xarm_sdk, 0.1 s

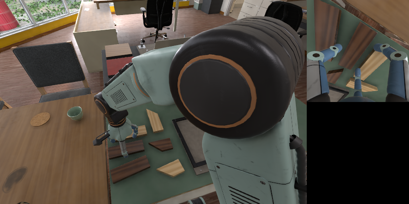R 369 226 44, -4 0 -100, 100 -3 -4, 88, tips 0 -52 147, 45 26 147, -45 26 147. Base. Camera 56 188 601, 66 -19 -72, -27 -96 0
arm.set_servo_cartesian([369.3, 226.1, 43.9, -177.6, 0.3, 88.4])
arm.set_gripper_position(525)
arm.move_thumb(0.0, -51.8, 146.8)
arm.move_index(45.2, 25.7, 146.8)
arm.move_middle(-44.9, 25.8, 146.5)
base.move(0.0, 0.0, 0.0)

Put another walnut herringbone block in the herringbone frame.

arm.set_servo_cartesian([368.8, 224.2, 30.9, -177.6, 0.3, 88.4])
arm.set_gripper_position(472)
arm.move_thumb(0.0, -47.6, 146.8)
arm.move_index(41.7, 23.9, 146.8)
arm.move_middle(-41.5, 24.1, 146.5)
base.move(-0.1, -0.1, 0.0)
